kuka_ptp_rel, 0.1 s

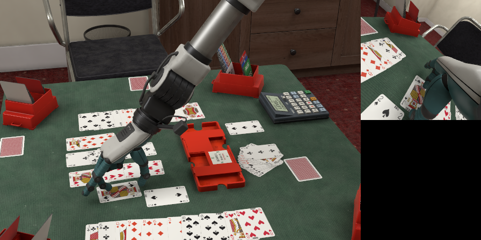R joints -12 63 -5 79 -74 -4 76, 1039 39 20, 3 0 -100, 98 18 3, 79, tips 14 5 122, 23 126 113, 4 73 125, -10 40 66. Camera 1094 1007 735, -16 -85 -50, -98 19 0

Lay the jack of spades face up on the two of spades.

GRIP(82.6)
SET_middle({middle_x 0.0, middle_y 8.5, middle_z 1.0})
